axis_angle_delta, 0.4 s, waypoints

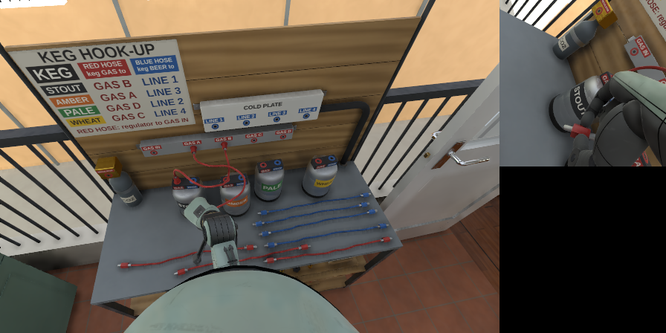R 504 119 170, 28 -13 -95, 71 70 11, 6, tips 22 37 129, 24 70 130, 8 54 76, -14 52 68. Base. Camera 106 -7 953, 63 -5 -78, -9 -100 0

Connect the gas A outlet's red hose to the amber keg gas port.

position: 1.8 -2.6 3.9; rotation: -0.54 -0.67 0.51 16.7; gripper: 0.0; thumb: 0.1 0.6 -0.3; index: 0.1 -0.4 -0.2; middle: 0.0 0.1 -0.1; ring: 0.0 0.0 0.0
base: 0.0 0.0 0.0
